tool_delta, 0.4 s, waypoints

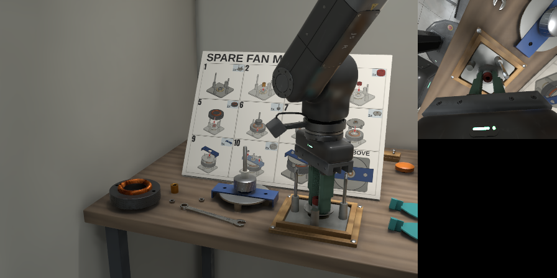R 188 345 710, 0 100 0, -31 0 95, 21. Base. Camera 383, -1 30 95, 100 2 0

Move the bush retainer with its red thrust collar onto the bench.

R504505430500500500479 B500500500
